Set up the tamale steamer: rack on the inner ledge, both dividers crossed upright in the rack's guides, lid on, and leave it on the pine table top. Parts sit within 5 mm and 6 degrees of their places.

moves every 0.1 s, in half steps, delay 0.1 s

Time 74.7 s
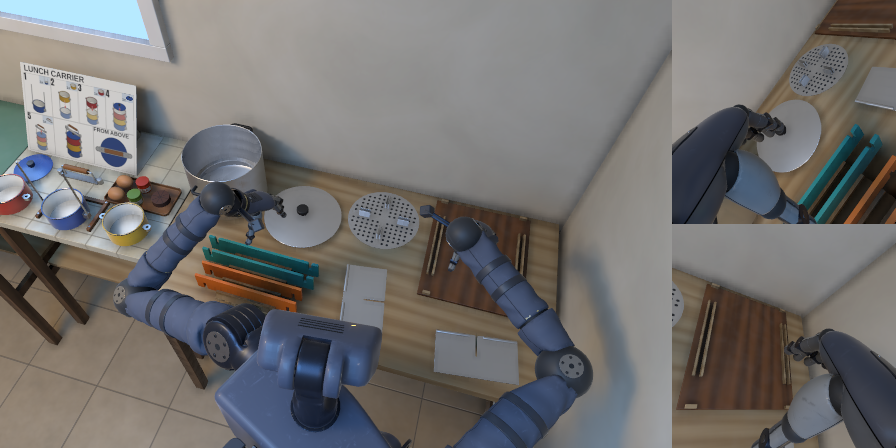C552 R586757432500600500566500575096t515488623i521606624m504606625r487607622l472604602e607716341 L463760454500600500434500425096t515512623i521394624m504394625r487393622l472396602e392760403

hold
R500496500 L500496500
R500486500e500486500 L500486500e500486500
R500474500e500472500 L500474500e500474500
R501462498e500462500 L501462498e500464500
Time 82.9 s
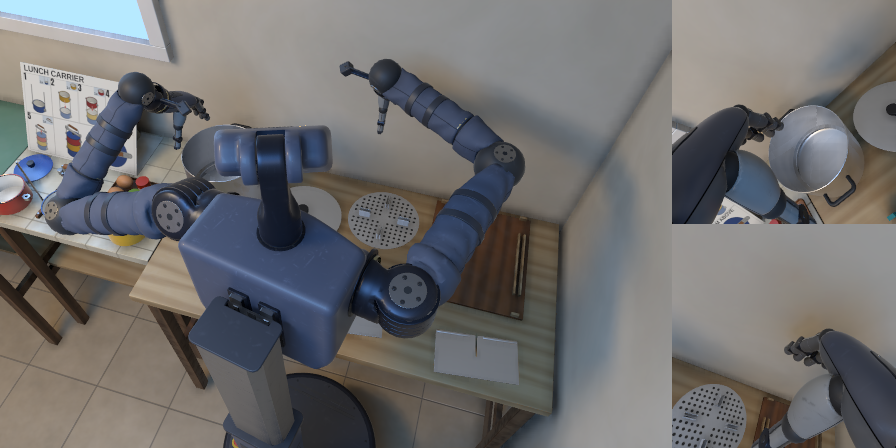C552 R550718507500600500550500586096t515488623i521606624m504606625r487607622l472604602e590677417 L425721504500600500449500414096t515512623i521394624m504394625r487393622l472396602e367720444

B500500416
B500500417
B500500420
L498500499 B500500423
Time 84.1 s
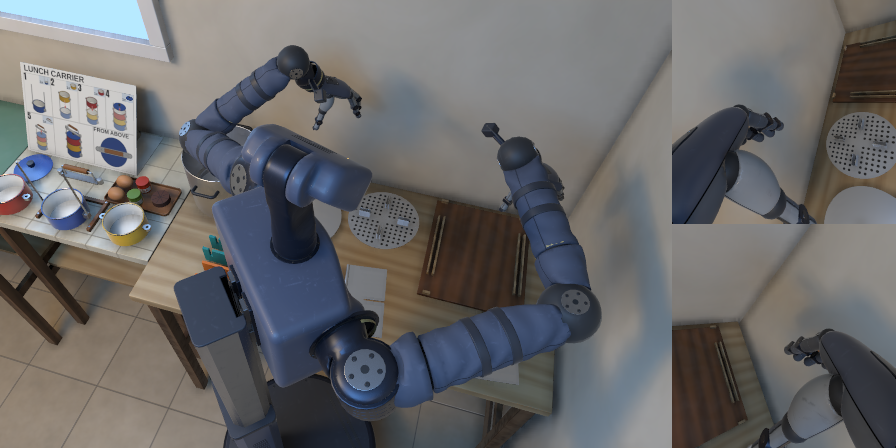C552 R615718438500600500592500540096t515488623i521606624m504606625r487607622l472604602e595677345 L513721510500600500408500460096t515512623i521394624m504394625r487393622l472396602e428721494

R499498502 B500500472
L497500501 B500500479
B500500486
R498500503 L497500501
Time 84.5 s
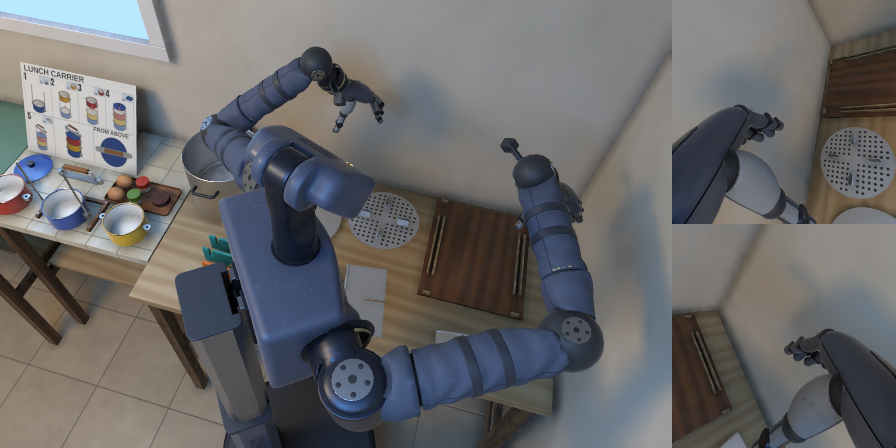C552 R620718427500600500594500533096t515488623i521606624m504606625r487607622l472604602e593677337 L523721506500600500406500467096t515512623i521394624m504394625r487393622l472396602e437721497

hold
hold
hold
hold
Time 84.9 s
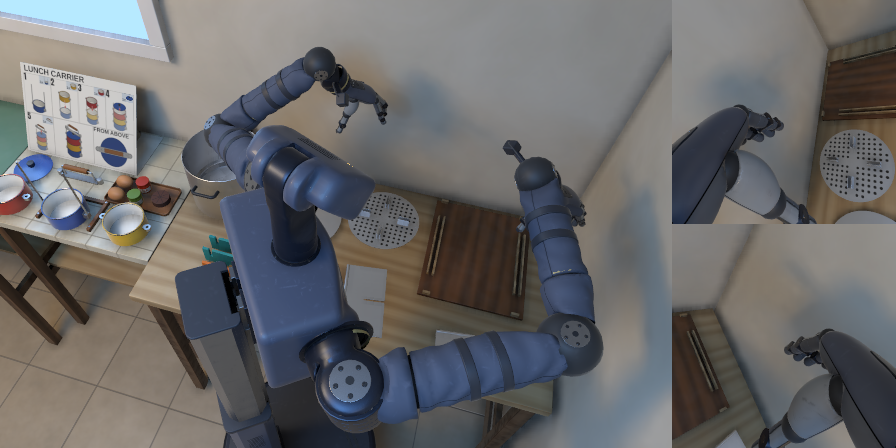C552 R620718427500600500595500532096t515488623i521606624m504606625r487607622l472604602e593677338 L524721506500600500405500468096t515512623i521394624m504394625r487393622l472396602e437721497

hold
hold
Li498500500m500513500r500505501
Li496500500m500539491r500528499l501515506
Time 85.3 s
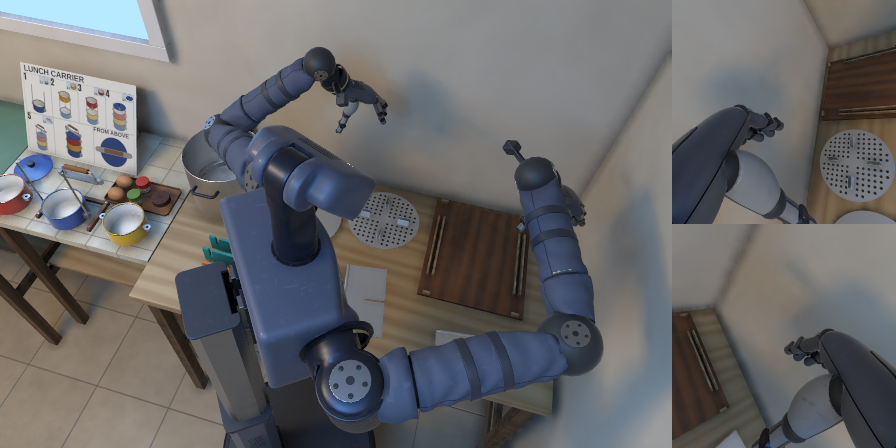C552 R620718427500600500595500532096t515488623i521606624m504606625r487607622l472604602e593677338 L524721506500600500405500468096t515512623i521394624m504397625r487394622l472396602e437721497

Li495500500m501556468r501560478l505546502
Lm502544454r502557452l507562477
Li498500500m502521461r505531448l505545454
Lm501505481r502506469l503516459
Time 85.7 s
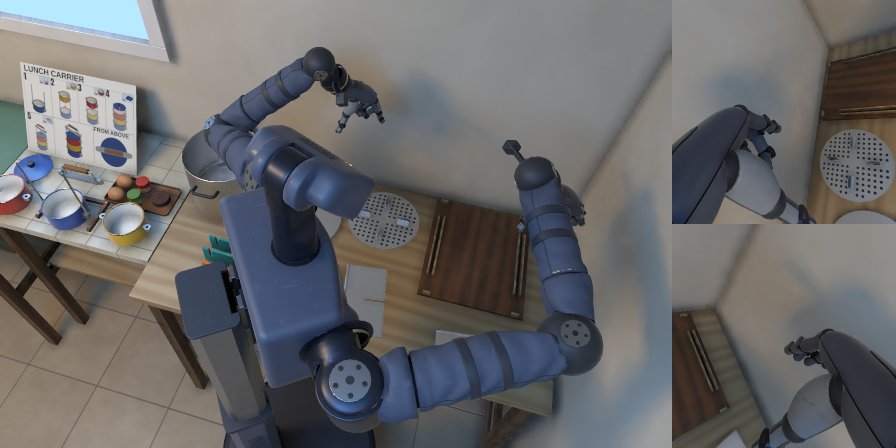C552 R620718427500600500595500532096t515488623i521606624m504606625r487607622l472604602e593677338 L524721506500600500405500468071t515512623i516396624m506456580r490460577l478461581e437721497

Lm500501494r500500490l501501482
Lr500500497l501499495
L503510502500498500500t500494502i500506502l501499497
L512532507498490499500t500488501i500511501r500500499
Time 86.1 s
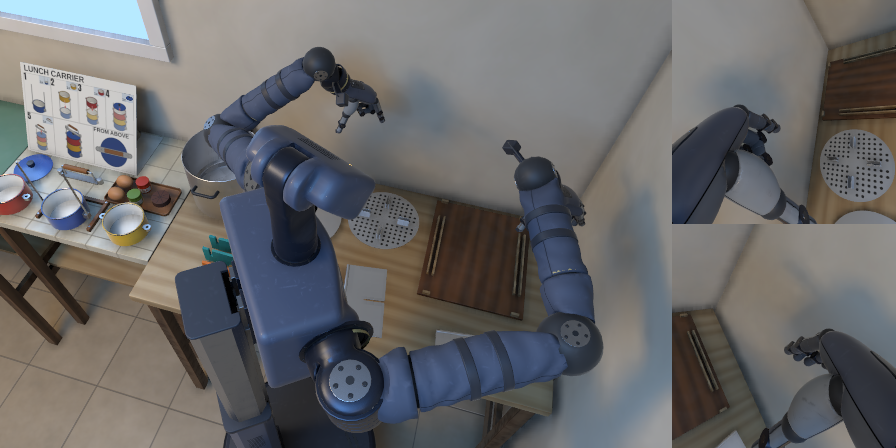C552 R620718427500600500595500532096t515488623i521606624m504606625r487607622l472604602e593677338 L524722506500600500406500467070t515511623i515396624m506457575r490460566l479461561e437721497

L520558513498482499500t500489501i500512501
L527578517498474499500t500489500i500511500
L530590519498470499500t500490500i500505500
L535596520497468498500t500496500i500505500
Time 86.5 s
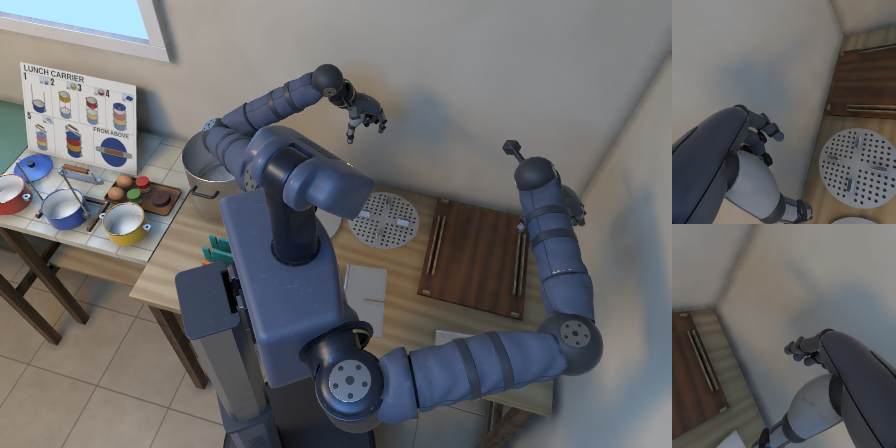C552 R620718427500600500595500532096t515488623i521606624m504606625r487607622l472604602e593677338 L529738510501600498413500451047t515496625i515411626m506457575r490460566l479460560e435723495

L535598520498468496500t500496500i500504500e502500501
L533598519499468497500t500496500i500505500m500500499
L532600520499468497500t499500500i500501500
L532598520498466496500t500497500i500504500
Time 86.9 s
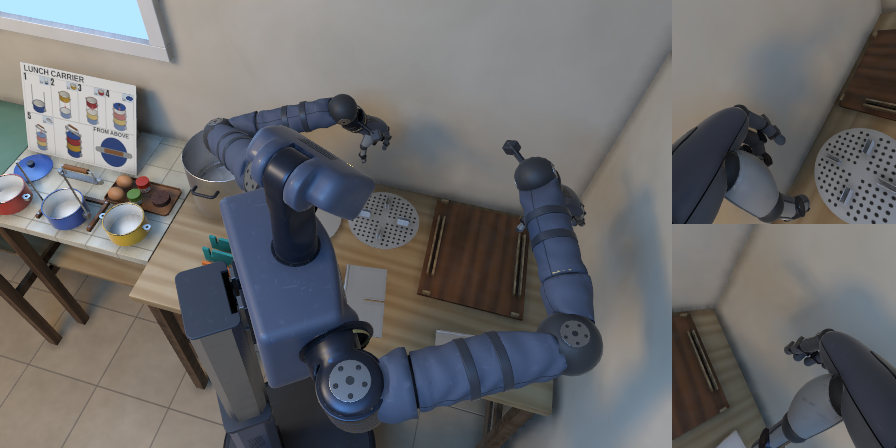C552 R620718427500600500595500532096t515488623i521606624m504606625r487607622l472604602e593677338 L537759514503600496427499432041t515492625i515415626m506457574r490460566l479460560e437724496

L533598519498466496500t500501500i500499500
L533598519499468497500m500500501
L532600520500468496500t500501500
L530600519499466494500
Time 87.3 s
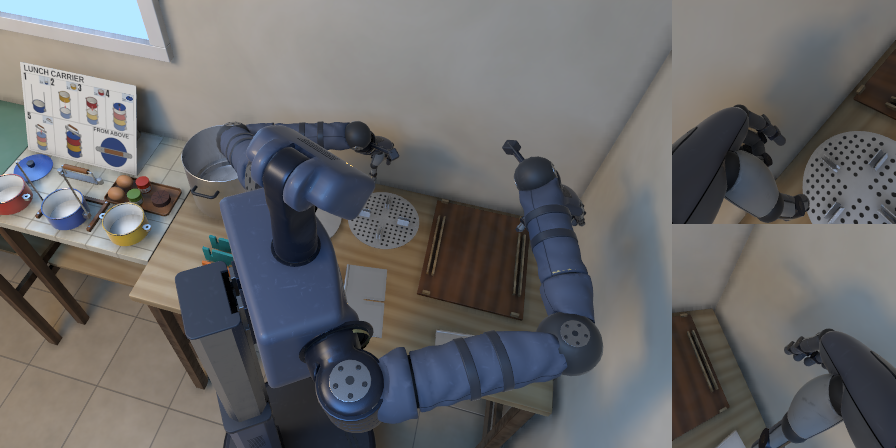C552 R620718427500600500595500532096t515488623i521606624m504606625r487607622l472604602e593677338 L544780519505600496445500417041t515492625i515415626m506457574r490460566l479460560e446731496

L531598515499466494500
L529592514499470497500
L526582512499474497500
L521564508501478498500
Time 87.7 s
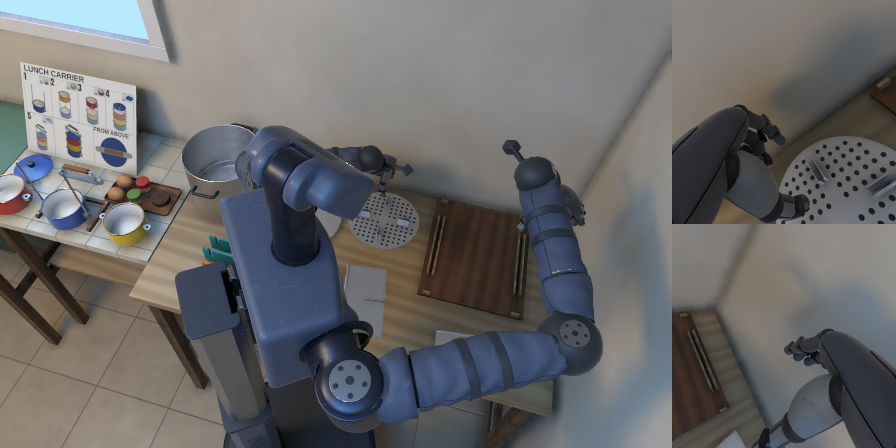C552 R620718427500600500595500532096t515488623i521606624m504606625r487607622l472604602e593677338 L550800522509600496465499406041t515492625i515415626m506457575r490460566l479460560e456747488

L513542506501484498500
L505518503
hold
hold
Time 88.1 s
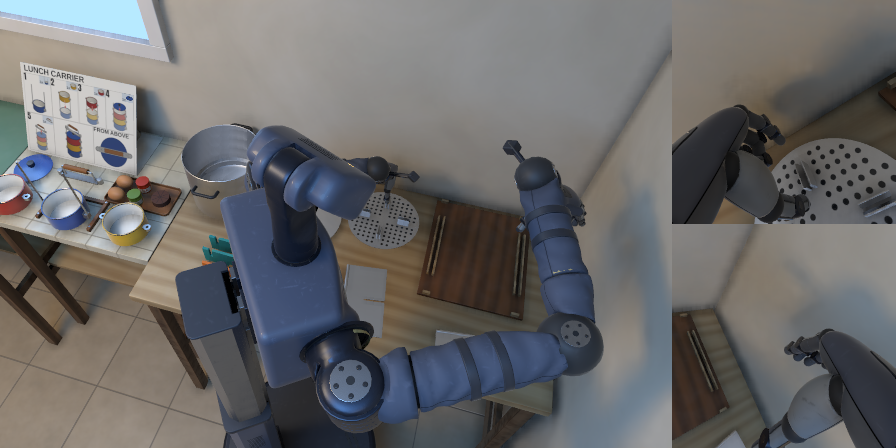C552 R620718427500600500595500532096t515488623i521606624m504606625r487607622l472604602e593677338 L551806523510599497471500404041t515492625i515415626m506457575r490460566l479460560e460751485

L501500498
L501508498t500495500i500506500
L502528501t500489500i500512500
L502542501501500498500i500512500
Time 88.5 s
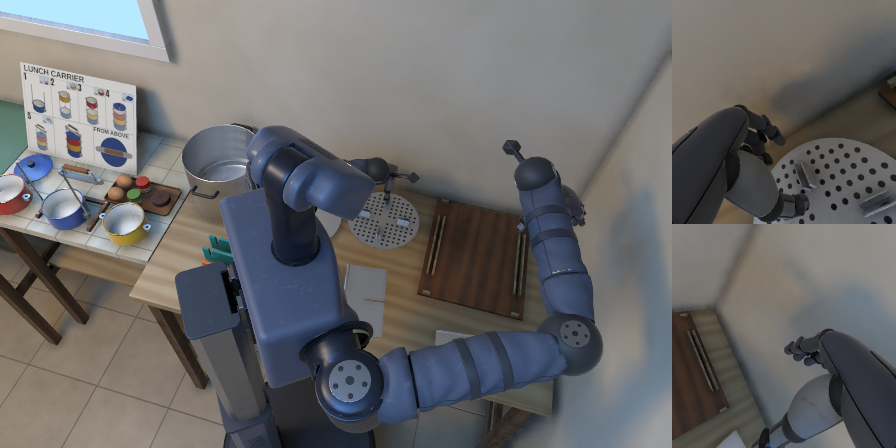C552 R620718427500600500595500532096t515488623i521606624m504606625r487607622l472604602e593677338 L552808523510599497471500404034t515487625i515421626m506457575r490460566l479460560e460752484

L500546500t500491500i500512500
L500544500t500491500
L500540500t500490500i499506500
L500532500t500500499i500503499
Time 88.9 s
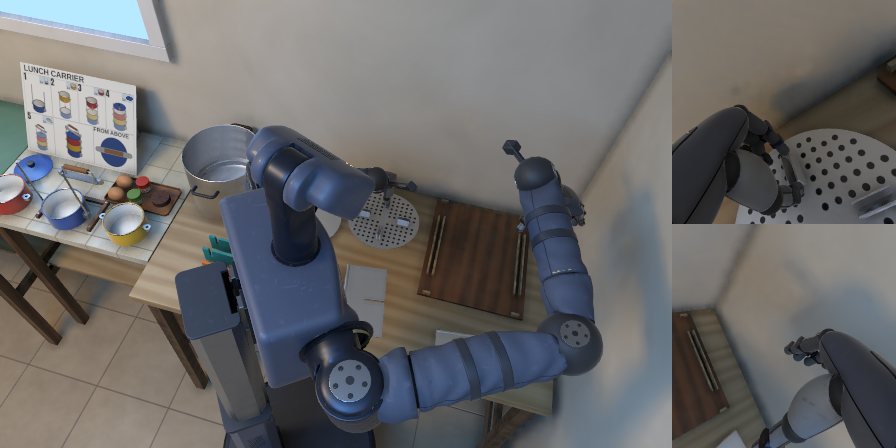C552 R620718427500600500595500532096t515488623i521606624m504606625r487607622l472604602e593677338 L552818523510599497471500404019t515477625i515430626m506457575r490460566l479460560e462755481

L498518499t501495498i501510497m500500498r500500499l500500498
Li502511497m500500497r500500497
L498502499t501491498i501512498m500500497l500500497
Lt500490498m500500497r500500497
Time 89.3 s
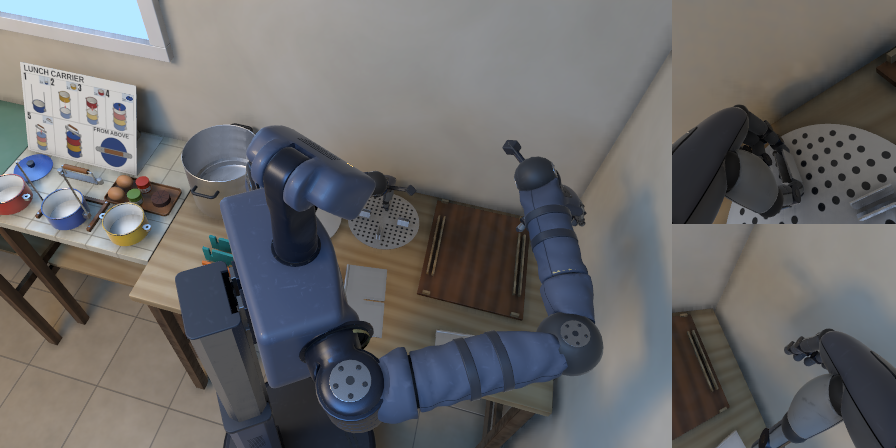C552 R620718427500600500595500532096t515488623i521606624m504606625r487607622l472604602e593677338 L552820523511599497471500404018t515478624i515433625m506457572r490460563l479460557e462756480

Lt500489498i501512498m500500497r500500497l501499498
L500502500t501486497i502514496m500500497r500500497l501499498
L500504500t501485497i502516496m500500497r500500497l500499498
Lt501483496i502517495m500500497r500500497l500500498
Lt501482496i503517495m500500497l500500498
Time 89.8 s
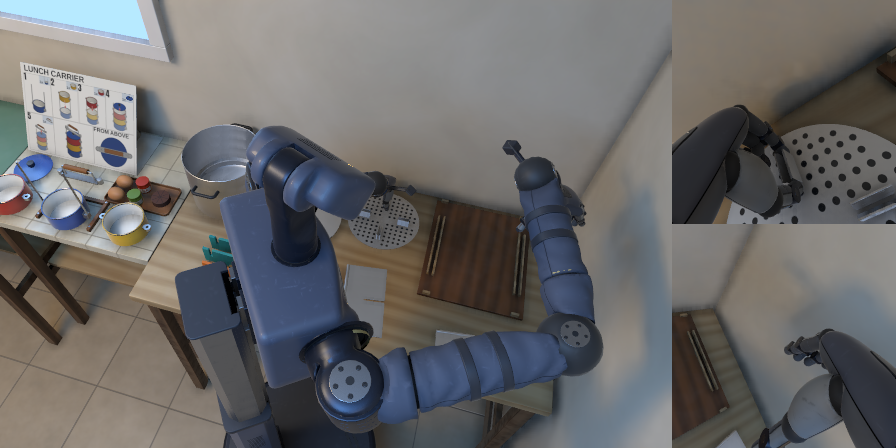C552 R620718427500600500595500532096t515488623i521606624m504606625r487607622l472604602e593677338 L552820523511599497471501404017t515477624i515433625m506456567r491460559l479459554e462756480

Lt501481495i503518494m500500497r499499498l500499498
Lt501480495i503520494m500499498
L501504498t501479494i503520493r500499499l500499499
Lt502478494i504521493m500499499r500498499l500500499
hold
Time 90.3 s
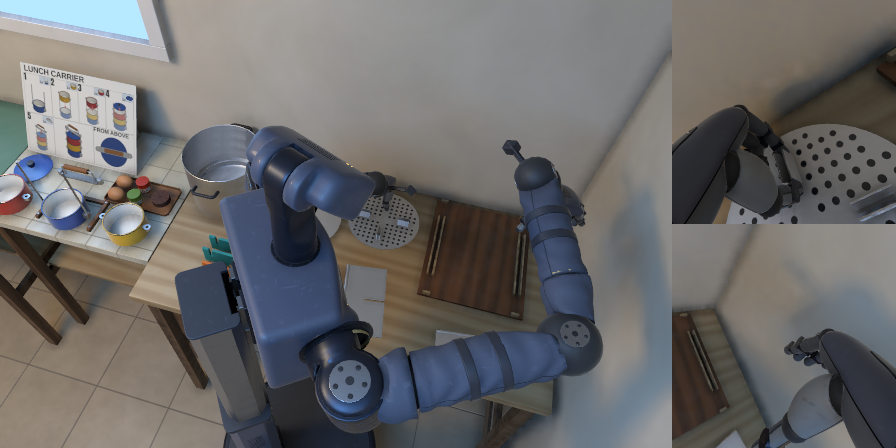C552 R620718427500600500595500532096t515488623i521606624m504606625r487607622l472604602e593677338 L552820523511599497471501404017t515477624i516433625m506455563r490458556l478458551e462756480

hold
R508492484500512500500 L500476500
R516484467500526500500 L501444498e489480521
R522476450500538500500 L502412501500500500500e487470532
R524472439500544500500 L501396498497500501500
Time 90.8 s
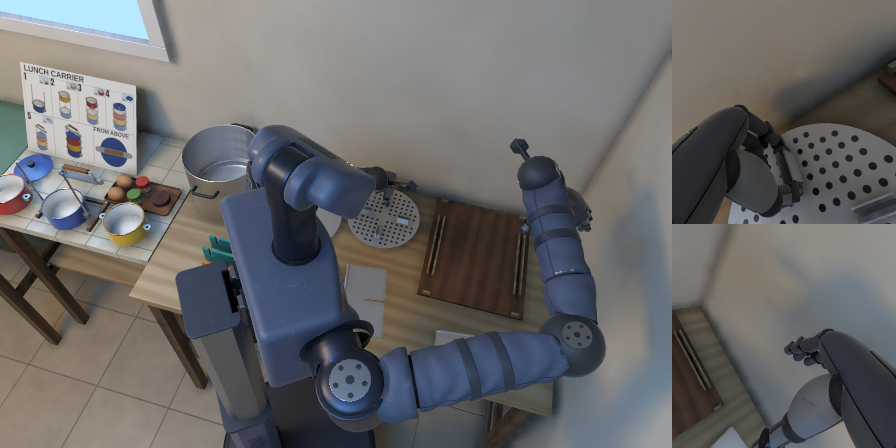C552 R623715421500600500599500516096t515488623i521606624m504606625r487607622l472604602e593675335 L552810523510599498472501404018t514477624i516434625m506455563r490457556l478458551e460752484

R524468435500548500500 L500386500
R526468436500550500500 L500384500
R526472441500546500500 L502386501497500501500
R524476447497542501500e495476490 L501388503e505462536
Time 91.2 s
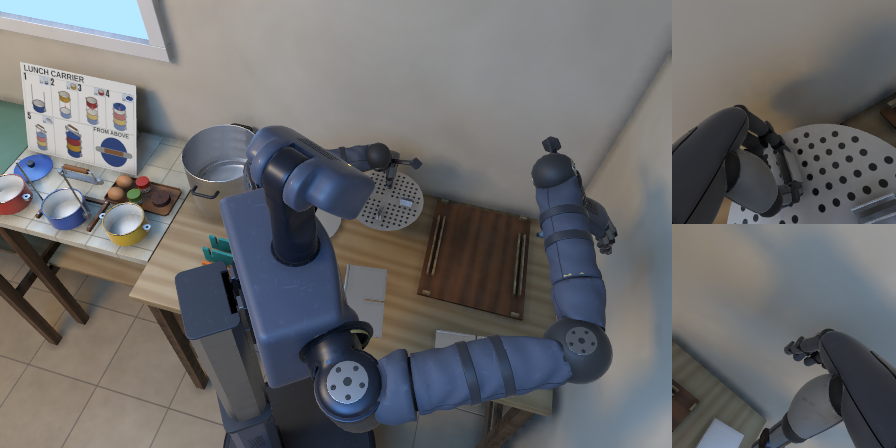C552 R629709407500600501598500481096t515488623i521606624m504606625r487607622l472604602e592671332 L552787523510599497472500404018t514477624i516434625m506455563r490457556l478458551e459746490

R518480457497534501500e493466493 L493388503e503456537
R513484468500524500500e492468495 L481390504497502501500
R505490482500512500500e493478496 L459400509496502502500
L436416516496500502500
